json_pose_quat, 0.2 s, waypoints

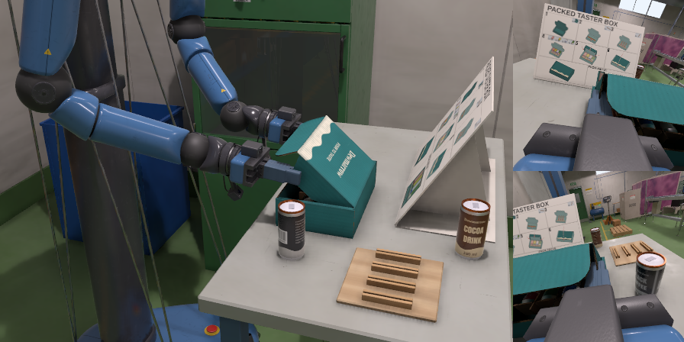R 429 -117 965, 99 -2 -11, -2 -100 -1, 2. L 431 106 966, 99 0 -12, 0 -100 1, 2. Base. Camera 725 -1092 1447, -33 85 -42, 94 35 -2
{"right": {"position": [0.429, -0.117, 0.965], "rotation": [0.001, 0.746, -0.012, 0.666], "gripper": 0.002}, "left": {"position": [0.431, 0.106, 0.966], "rotation": [0.003, 0.747, 0.004, 0.664], "gripper": 0.002}, "base": [0.000, 0.000, 0.000]}

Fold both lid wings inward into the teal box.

{"right": {"position": [0.428, -0.117, 0.964], "rotation": [0.000, 0.744, -0.014, 0.668], "gripper": 0.000}, "left": {"position": [0.430, 0.106, 0.964], "rotation": [0.004, 0.744, 0.005, 0.669], "gripper": 0.014}}
